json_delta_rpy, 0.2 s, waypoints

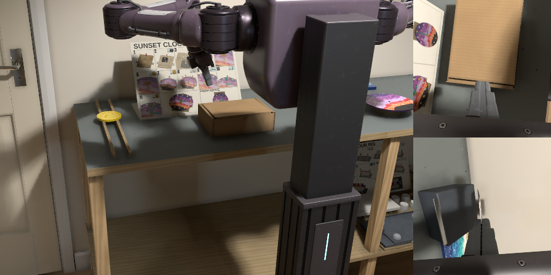R 725 -530 175, 82 1 -58, 58 1 82, 0. L 503 104 183, 9 -33 -94, -100 -4 -8, 0. Base. Camera -1040 609 695, 87 -28 -41, -30 -95 2

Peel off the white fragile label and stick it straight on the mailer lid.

{"right": {"position": {"x": -23.1, "y": 47.1, "z": 4.6}, "rotation": {"roll": -0.1, "pitch": -0.1, "yaw": 0.0}}, "left": {"position": {"x": -0.6, "y": 0.3, "z": 0.4}, "rotation": {"roll": 0.0, "pitch": 0.1, "yaw": 0.1}}, "base": {"forward": 0.0, "left": -0.1, "turn_left": 0.0}}
